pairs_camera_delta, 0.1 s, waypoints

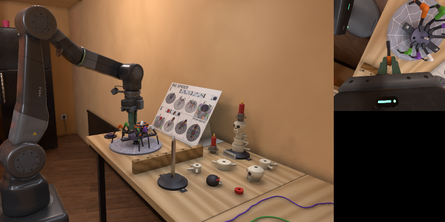R -143 65 1053, -1 98 20, 33 -19 92, 12. Base. Camera 427, 2 -98 -22

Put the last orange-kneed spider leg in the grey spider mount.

position x=-10 y=-6 z=+21 rotation rx=+0.0 ry=+29.4 rz=+6.5 grip=-12 | base forward=+1 left=-1 turn_left=+0.0
